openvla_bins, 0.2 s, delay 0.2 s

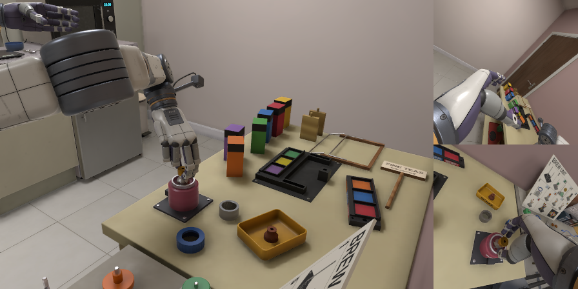R -75 53 772, -2 91 42, 53 37 -77, 34, tips 15 22 124, 24 71 125, 6 71 125, -10 40 66, -21 39 59. L -418 -336 912, 93 30 -20, -33 44 -83, 96, tips 15 12 123, 21 -106 124, 4 -106 125, -13 -107 122, -28 -104 102. Camera 471, 2 -91 -42

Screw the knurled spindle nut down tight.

127 128 129 129 52 93 90 128 128 128 128 128 128 128 128 128 128 128 128 128 128 128 128 128 128 128 128 128 255 128 128 128 128 128 128 128 128 128 128 128 128 128 128 128
